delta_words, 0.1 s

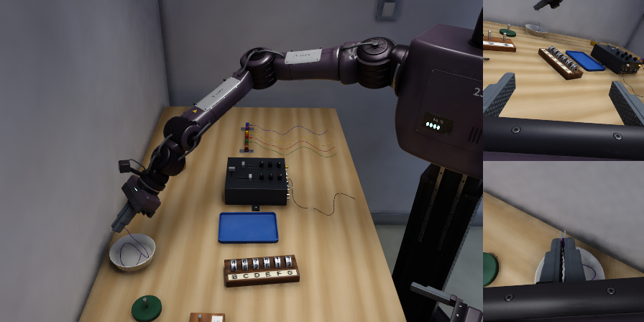R -311 723 771, -62 69 -39, -53 0 85, 3. L 327 720 516, -82 7 57, 54 -22 81, 110. Base. Camera 1652, 0 56 83, 100 0 0

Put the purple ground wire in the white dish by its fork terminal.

R left 4 down 48 near 2 tipaway 1 tipright 1 open 2 L right 0 tipaway 0 B500500500
